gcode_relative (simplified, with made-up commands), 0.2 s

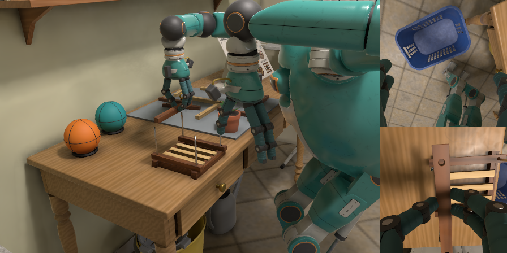R 483 50 168, 0 -1 -100, -87 50 0, 12, tips 0 -14 145, 12 15 147, -12 15 147. L 310 424 219, 0 0 -100, 56 -83 0, 126, tips 0 75 145, 12 -74 147, -12 -74 147. Base. Camera 359 1049 514, 8 -92 -39, -100 -7 -5

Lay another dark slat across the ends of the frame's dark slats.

T1 G91 G1 X2.0 Y9.7 Z-8.4 A-0.1 B0.0 C0.4 S0.2
